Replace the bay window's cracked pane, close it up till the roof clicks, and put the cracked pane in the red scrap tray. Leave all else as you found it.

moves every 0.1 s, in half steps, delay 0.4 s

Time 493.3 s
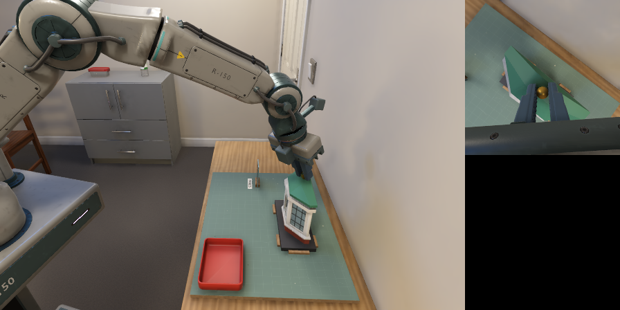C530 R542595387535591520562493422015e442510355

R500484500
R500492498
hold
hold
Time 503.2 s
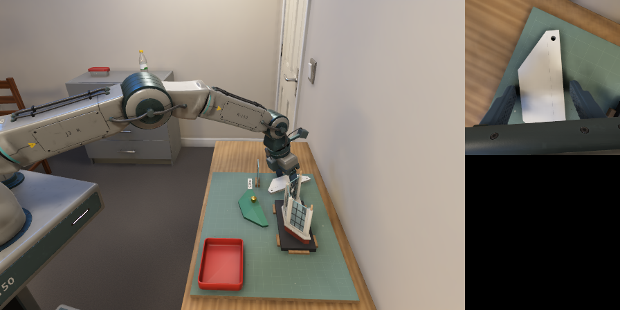C530 R543635435527595514545500411072e454548388

R496408478502488498460
R495410464502488500460
R493418453500488500460
R490430441500488500486
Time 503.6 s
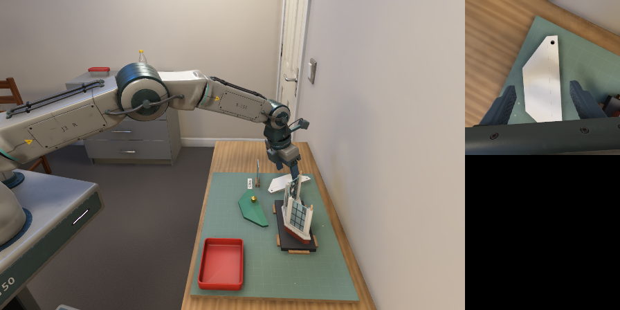C530 R543627435527595515547500412072e453542387

R486444431502488500500
R486460419502488500500
R485476413502488500500
R485498413500490500500
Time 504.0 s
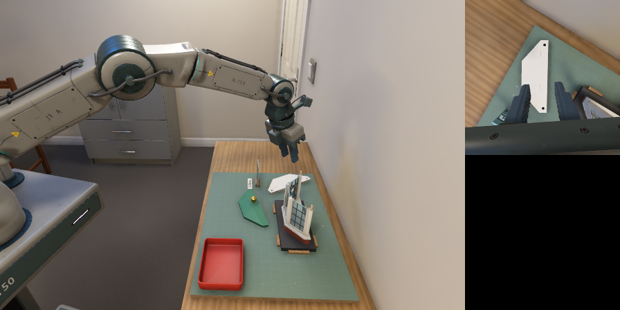C530 R542606428527595518556500417027e450528379

R486514421500490500500
R491518445502492500500
R493518467500494500500
R497510486
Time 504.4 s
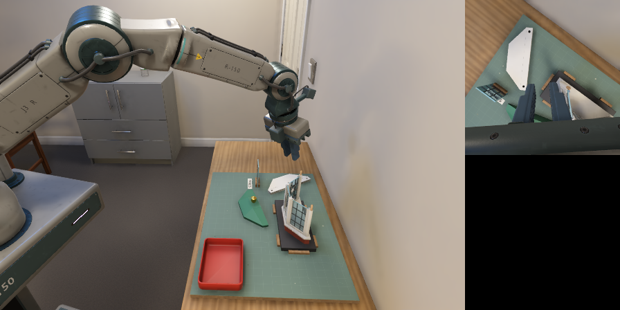C530 R539597411525594522563501422018e446516366

R499504496500500500500
hold
hold
R505506505
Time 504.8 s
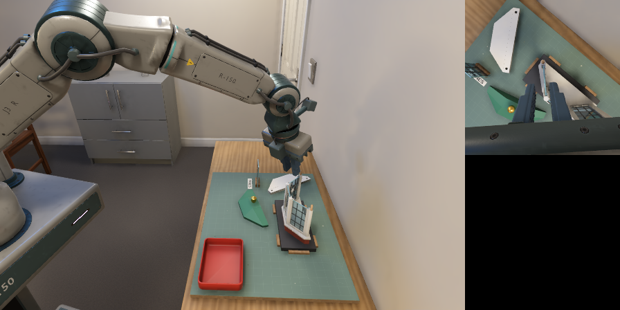C530 R537600399525594524567501426018e445513357

R510514510
R515526511
R514534509
R507534507
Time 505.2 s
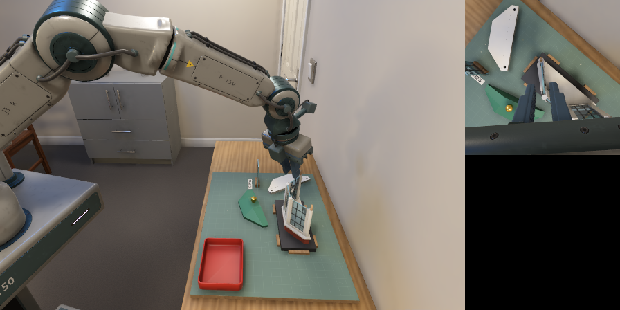C530 R537601398524594524568501426018e445513356

R503528504
R500520500
R500514498
hold
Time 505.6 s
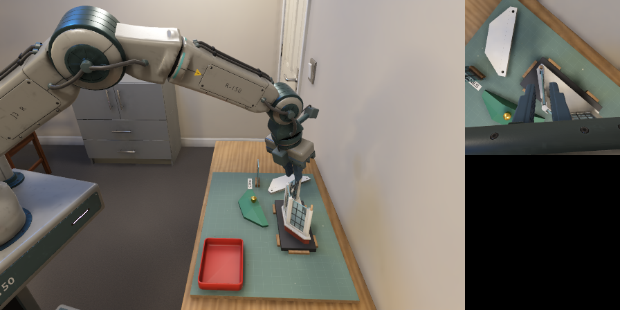C530 R539606400524594524568501426018e448518358

R500502500
R500500500500500500482
hold
hold
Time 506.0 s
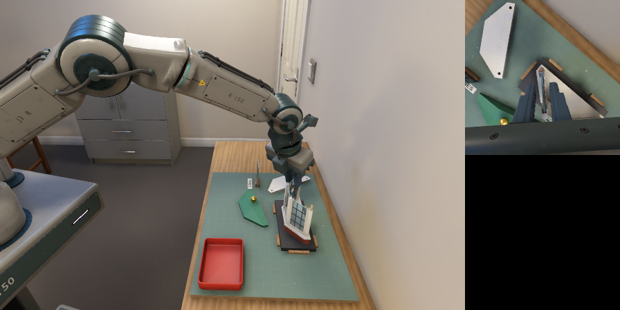C530 R540611400524594524568501426018e449520358

hold
hold
R500494500
R500488500
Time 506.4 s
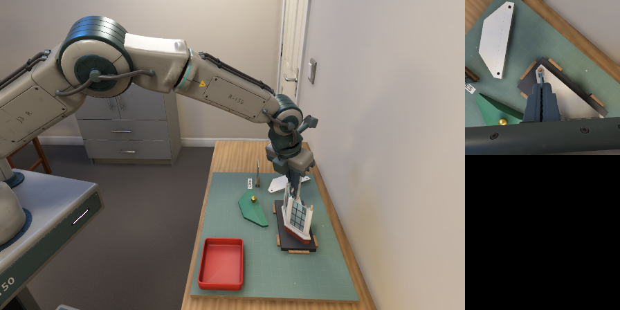C530 R540611400524594524568501426001e449521358

R498472500
R498456500
R500438500
R500428500
R498428500
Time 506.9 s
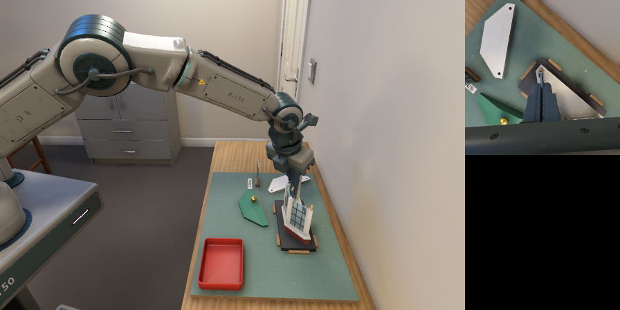C530 R540609400524594524568501426001e449520358

R498434500
R500450502
R500466502
R500484500
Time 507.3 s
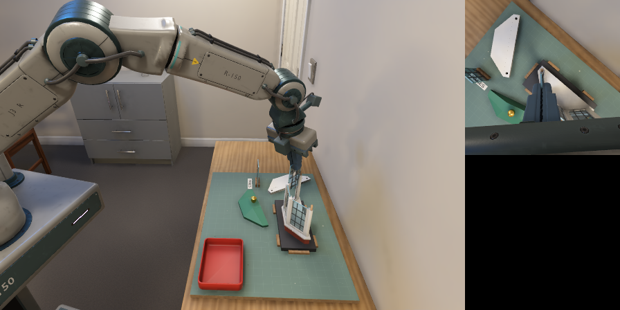C530 R540595400524594524568501426001e446515358

hold
hold
hold
R490500500496504499500
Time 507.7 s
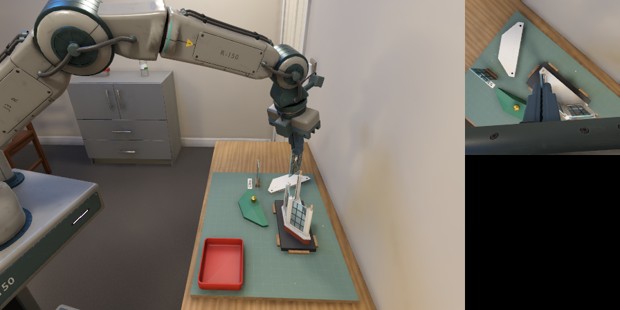C530 R540586401524594524568501426001e444512359

R476500501491508496500
R458500502484512493500
R444502503478516492500
R435506503474518491500
R431510502472518491500
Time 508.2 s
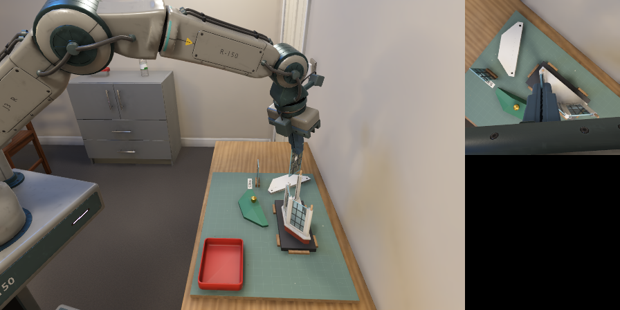C530 R539586400525594522567500426001e443511359

R431512500472520491500
R433516501472520491500
R435522501472520491500
R435528501471520489500
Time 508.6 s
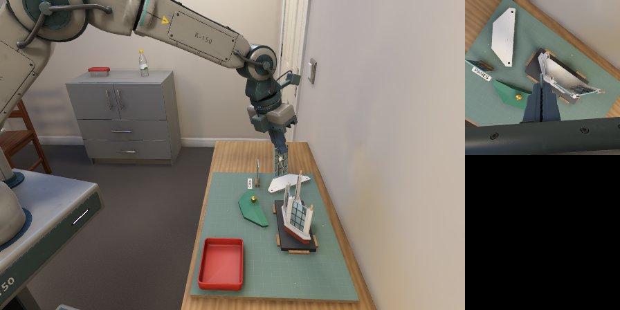C530 R528587401532595505558485420001e432500367

R437534500471522489500
R441536502474522491500
R447544500474520491500
R451550498471520489500
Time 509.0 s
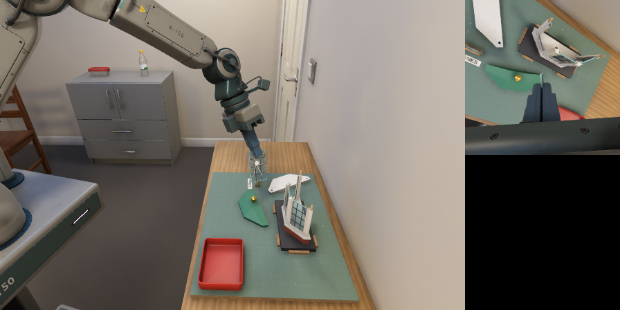C530 R513590400538591480544464418001e421494381

R457554498471520489500
R463556499472520491500
R471560496472522491500
R476564495473522489500
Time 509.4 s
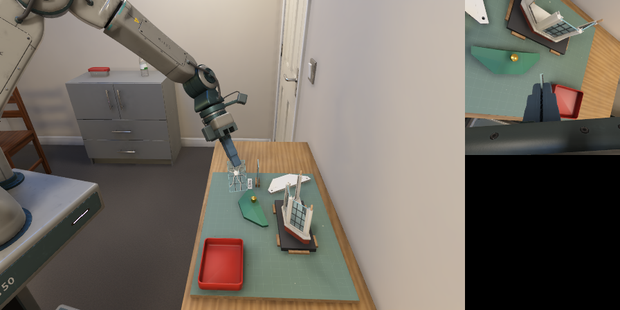C530 R500598400539581457528444422001e415497395

R481564496474520491500
R487560496476516493500
R493548497482512493500
R495536497491508496500
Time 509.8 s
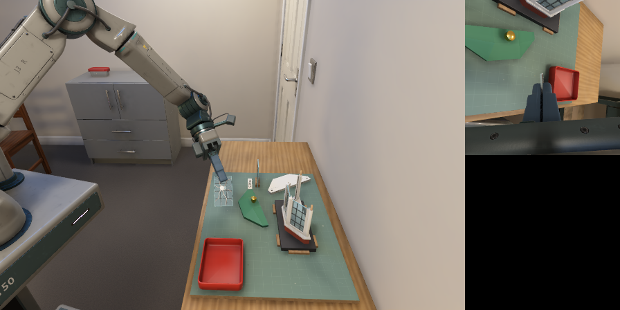C530 R492610399537566434512427433001e415509411

R498522498
R498512500500500500540
R500504500500500500540
R500502500500500500540
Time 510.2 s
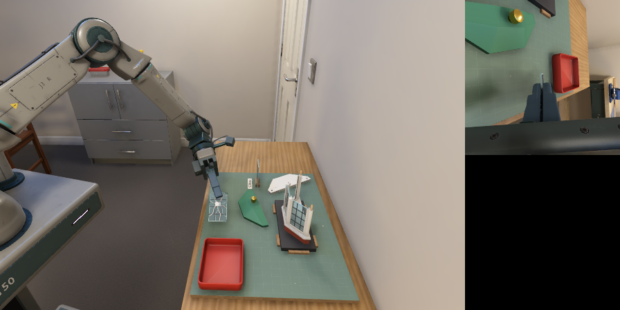C530 R489623399531551420499416446001e418526423

R500500500500500500513
hold
hold
hold
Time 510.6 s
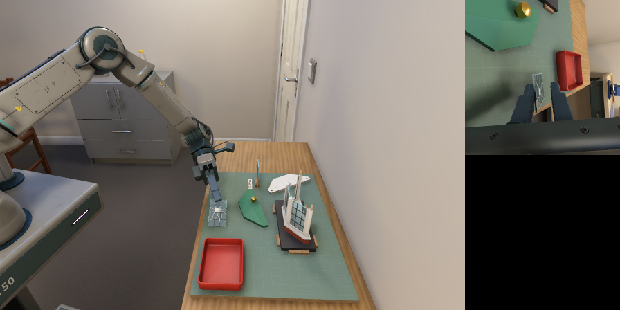C530 R489626399530549419497415447037e419530425

hold
R500500510
R502500522
R504498532503494504500
R507492535507488507500
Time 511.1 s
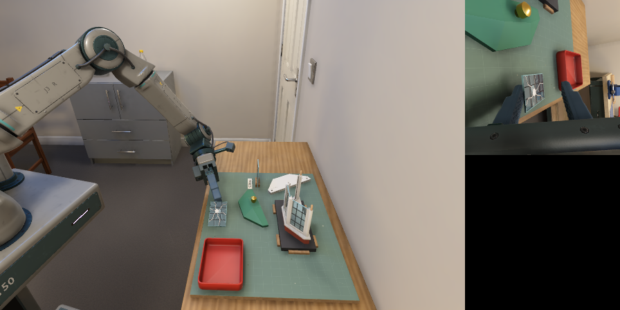C530 R489626399530549419497415447050e419530425

R510486531512482510500
R515484522515476511472
R520482516515472515500
R521482514515470515500
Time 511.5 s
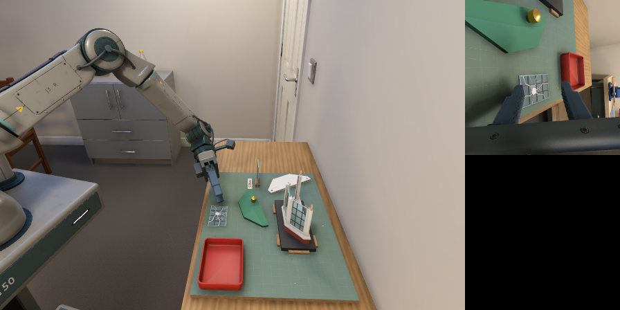C530 R489626404532551420500416446050e419530425

R524484516517470515500
R524486518518470517500
R526486515518470517500
R526488517517470515500
